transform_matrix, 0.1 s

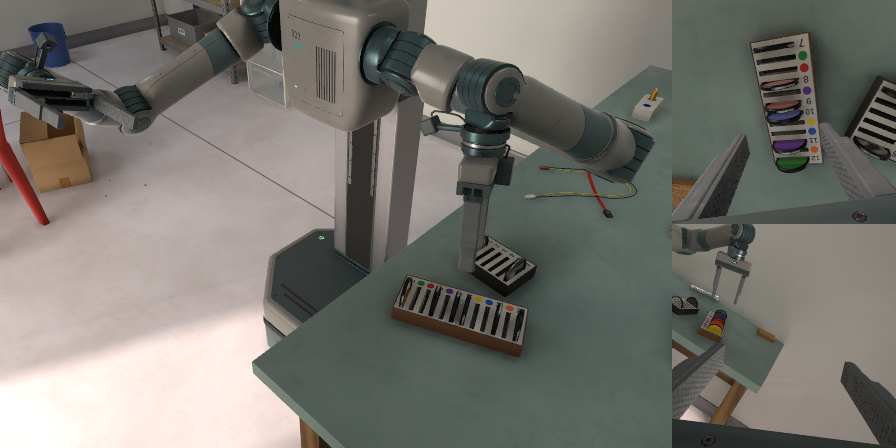R 656 11 282, -13 99 -7, 91 14 40, 128. L 347 590 150, 14 16 -98, -92 -35 -19, 78. Camera 949 868 691, -57 -55 -62, -70 72 1
right matrix: -0.402 0.907 -0.126 0.656 0.014 0.144 0.989 0.011 0.915 0.396 -0.071 0.282; gripper: 0.128
left matrix: 0.373 -0.918 0.135 0.347 -0.922 -0.351 0.163 0.590 -0.102 -0.186 -0.977 0.150; gripper: 0.078

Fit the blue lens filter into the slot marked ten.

right matrix: -0.403 0.907 -0.126 0.656 0.014 0.143 0.990 0.011 0.915 0.397 -0.071 0.281
left matrix: 0.392 -0.884 0.253 0.332 -0.898 -0.309 0.313 0.571 -0.199 -0.351 -0.915 0.185
